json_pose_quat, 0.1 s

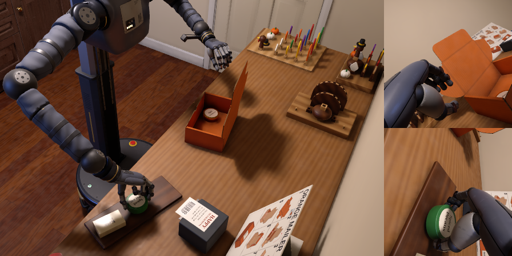R 495 -501 46, 37 -20 -91, 46 89 0, 65, tips 15 4 125, 24 85 126, 6 84 125, -10 41 57, -21 40 53. L 434 178 172, 59 -39 -71, -59 39 -71, 30, tips 15 -24 124, 21 -69 125, 4 -69 125, -12 -70 122, -27 -72 109. Base. Camera 999 -1115 1118, -34 65 -68, 86 51 6
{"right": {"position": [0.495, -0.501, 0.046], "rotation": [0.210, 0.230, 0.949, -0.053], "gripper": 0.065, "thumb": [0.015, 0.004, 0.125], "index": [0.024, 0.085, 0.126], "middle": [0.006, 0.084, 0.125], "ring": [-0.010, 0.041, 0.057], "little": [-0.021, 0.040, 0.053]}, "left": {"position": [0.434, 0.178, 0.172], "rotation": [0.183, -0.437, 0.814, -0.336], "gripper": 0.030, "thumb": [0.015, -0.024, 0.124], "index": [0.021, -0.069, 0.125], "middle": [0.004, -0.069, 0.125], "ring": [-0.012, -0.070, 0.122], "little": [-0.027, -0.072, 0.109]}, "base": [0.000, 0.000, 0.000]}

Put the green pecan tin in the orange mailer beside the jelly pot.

{"right": {"position": [0.495, -0.497, 0.081], "rotation": [0.211, 0.218, 0.952, -0.050], "gripper": 0.050, "thumb": [0.015, 0.017, 0.125], "index": [0.024, 0.078, 0.126], "middle": [0.006, 0.078, 0.125], "ring": [-0.011, 0.042, 0.056], "little": [-0.021, 0.040, 0.052]}, "left": {"position": [0.434, 0.179, 0.172]}}
